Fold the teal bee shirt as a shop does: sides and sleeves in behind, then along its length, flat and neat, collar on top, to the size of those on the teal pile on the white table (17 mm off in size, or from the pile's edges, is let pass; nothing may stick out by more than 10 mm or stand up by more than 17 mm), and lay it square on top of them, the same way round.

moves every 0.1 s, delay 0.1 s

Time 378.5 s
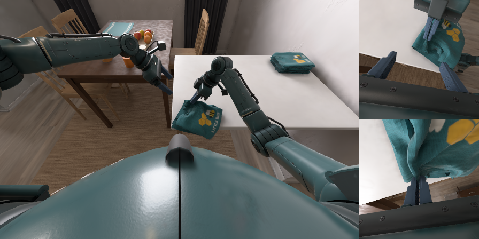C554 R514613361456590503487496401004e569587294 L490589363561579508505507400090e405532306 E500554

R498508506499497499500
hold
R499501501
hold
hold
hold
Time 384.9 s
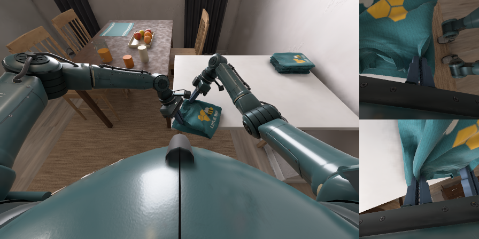C554 R513617366451586483500480402004e560576303 L502621335540590481457500409004e419543312 E500554

L499493499
L499493499
hold
L500499500
L500500500
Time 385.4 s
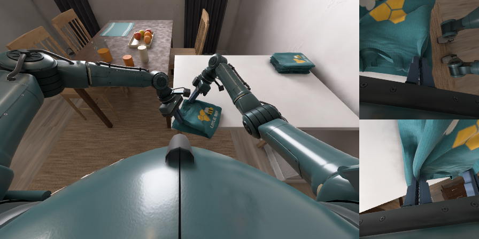C554 R513617366451586483500480402004e560576304 L502618334540590481458500409004e418541311 E500554

hold
hold
L499500499501499499500
R500500500499500500500 L499500499502498499500e496494499
R499501500499501500500 L498500499503497499500
R499501500499501500500 L497500498504497499500
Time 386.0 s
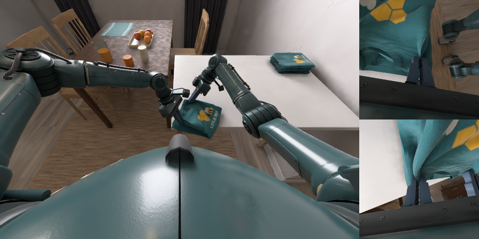C554 R512617366451585482499479402004e560576304 L502618334541590484459502409004e417541311 E500554

R499501499498501500500 L496500498505496498500
L496500498506495497500
R499501500499501500500 L496501497506496497500
R499501500498501500500 L496500498505496498500
R499501500498501499500 L496500498505495498500
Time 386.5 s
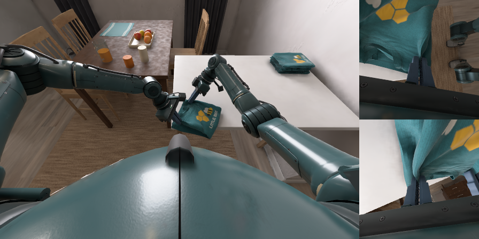C554 R512618366451585481497476403004e559575304 L499619333546589498468514406004e411537309 E500554

L496500497505495498500
R499501499499501500500 L496500497505496498500
R500501499499501500500 L497500498505497498500
R500501499 L498500498503497498500e498495499
R500500500499500500500 L499500498502498499500
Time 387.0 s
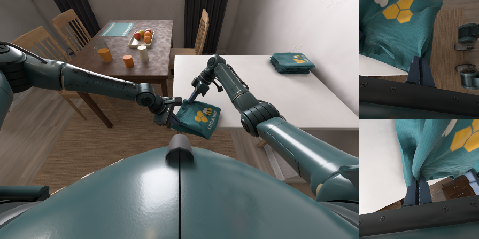C554 R512619366451585480495474403004e559575304 L498619332549587508475523406004e408535308 E500554

hold
L499501499500500500500
hold
hold
hold
hold
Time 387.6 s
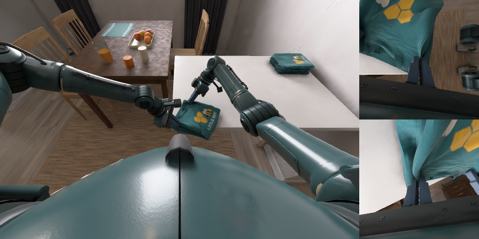C554 R511619366451584479495473404004e558575304 L497620332549587510476524406004e408534307 E500554

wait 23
R500496500 L500495500
R500491500 L500490500
R500486501 L499486500
R499484501 L499485500
R498486501 L499488501
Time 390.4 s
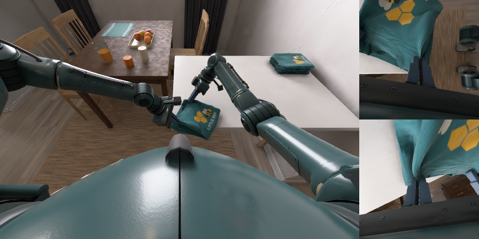C554 R511615366451584479495474404004e559574305 L497615332549587510476524406004e406532307 E500554

R497491502 L498492501
R494497503 L496497501
R491503503 L494502502
R491508504 L493508502
R493510504 L494511502
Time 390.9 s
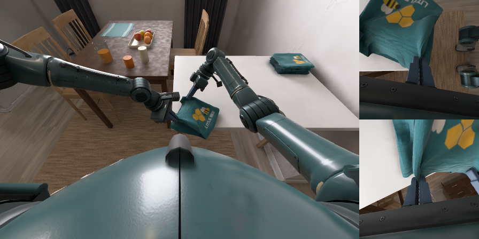C554 R508613367451584479495473404004e555571307 L495613332549587510476524406004e404532306 E500554

R496512502 L496512502
R498512501 L498512501
R499510500 L499510500
R499508501 L499507500e502501501
Le502499501
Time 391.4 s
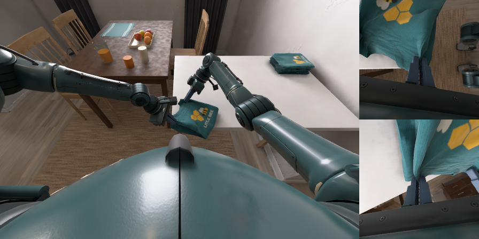C554 R506619368451584479495473404004e553571307 L493619333549587510476524406004e405535306 E500554

hold
hold
hold
hold
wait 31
R500502500 L500502500
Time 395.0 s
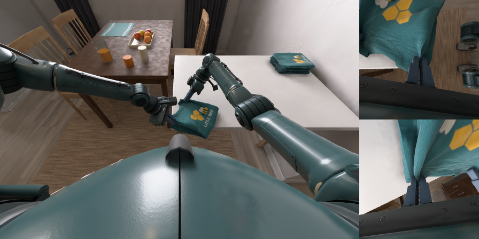C554 R506619368451584479495473404004e553570307 L493619333549587510476524406004e405534306 E500554

R500503500500500499508 L500504500500500500508
R500504500501501499500 L500504499
R500504500501501499510 L500504499499501501510
R502504502502503498509 L499503498496503503509
R502502504503505497511 L498501497494504504511
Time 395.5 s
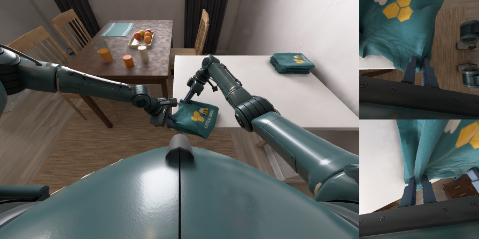C554 R506620368452586482492475403014e554572306 L493621333547588507474521406013e406535306 E500554

R503501504504506496500 L498500495494504504500
R503500505504505496516 L498500494494504504514
R503500506503504497500 L498501493495503504500
R504501507502503498500 L497500493496502502500
R505501507 L497500492498502501500
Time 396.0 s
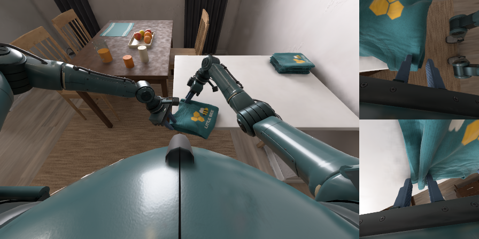C554 R508621371456589491482482403030e555574305 L492621329542591495467510406030e407536307 E500554

R505500508 L498501491e500495500
R504499508 L498501491
R505500508 L498500492
R504500506 L498500494
R503500503500501500500 L499500496
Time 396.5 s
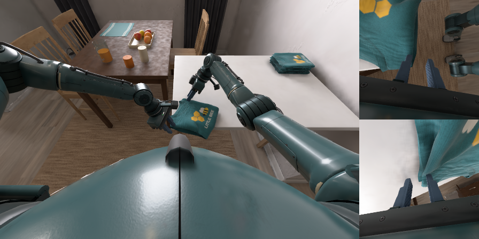C554 R511621375456589491482482403030e554569307 L491621325541591494466509406030e406534307 E500554

R502499502502501500500 L499499497
R502498501503501500500 L499498498
R502496500503501500500 L499497499
R502495499502501500500 L499495499
R501493499502501500500 L500493499
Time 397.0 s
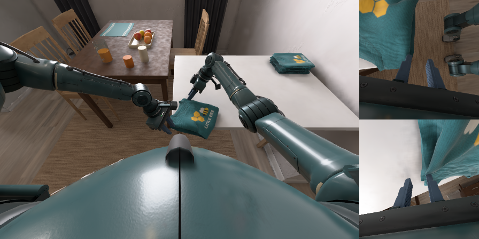C554 R512619376456590496480486403030e557572306 L490620324541591494466509406030e405533306 E500554

R501492499502502500500 L500492499
R501491499503502500500 L499491500
R501490499503501500500 L499490500
R500490499502501500500 L500490500
R500491500502501500500 L500491500
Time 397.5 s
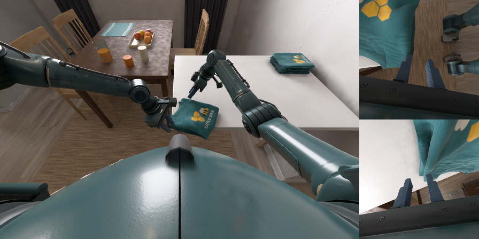C554 R512614375456590501478491403030e560576304 L490615324541591494466509406030e404530305 E500554

R500493500 L500493500
R500494500501500500500 L500495500
hold
L500499500
hold
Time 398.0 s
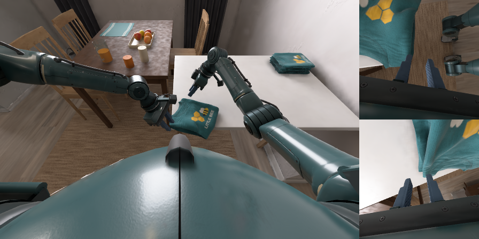C554 R513612375456590503477492403030e561576303 L490613324541591494466509406030e403529305 E500554

hold
B499501499
B498504493
B497512482
B495520470
B494526460
B493529454
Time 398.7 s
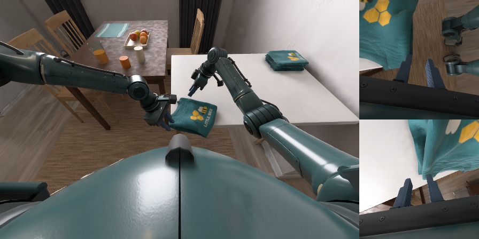C554 R512612375456590503477492403030e561576303 L490613324541591494466509406030e403529305 E500554

B493530454
B493528458
B495523465
B497515476
B498507489
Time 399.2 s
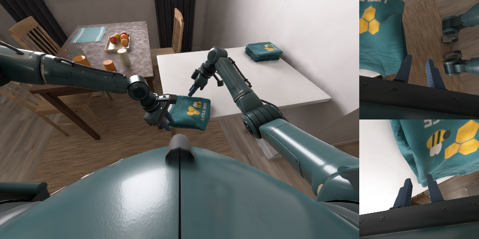C554 R513611375456590503477492403030e561576303 L490613324541591494466509406030e404529306 E500554

hold
hold
hold
R500500500
hold
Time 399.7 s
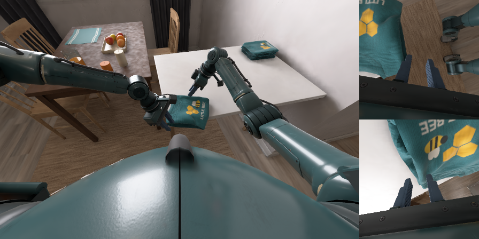C554 R512611375456590503477492403030e561576303 L490613324541591494466509406030e403529305 E500554

hold
hold
R500500499 L498499501499498499500
R500500498500500499503 L496497502498495497503
R500500498 L493496504498491495500
R501500497501499499500 L490495505497489494505
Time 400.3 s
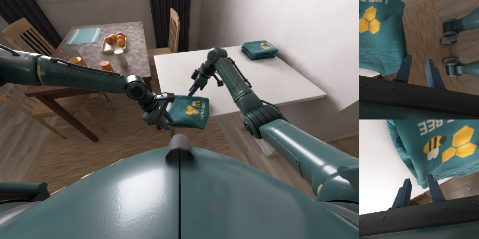C554 R512611375457590503477493403033e561576303 L488611325545589495474509404033e400530303 E500554

R501500496501499498500 L488495506496487493500
R501500495500499498500 L488495506496486492500
R501500496500499498500 L488495506496486492500
R501500496501499498503 L489495507496486492503
R501500496501499498500 L489495507496486492500
